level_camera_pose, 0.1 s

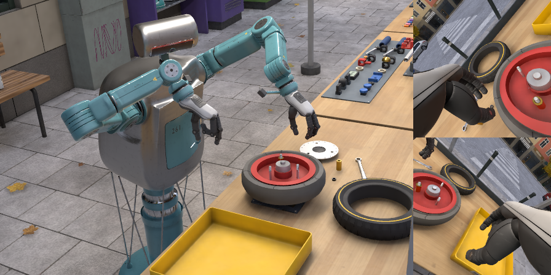R -56 747 1523, 0 100 1, 83 1 -55, 32, tips 16 15 125, 15 79 126, 6 44 74. L 248 836 1693, 0 100 0, -74 0 67, 31, tips 14 -24 124, 21 -70 125, 4 -70 125. Base. Camera 1020, -3 44 90, 100 8 0
R486687631500600501583501445032t500500500i500500500m500500500 L562709673500600500426500567031t500500500i500500500m500500500 B500500500

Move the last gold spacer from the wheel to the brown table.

L550709667500600500426500567031t500501500
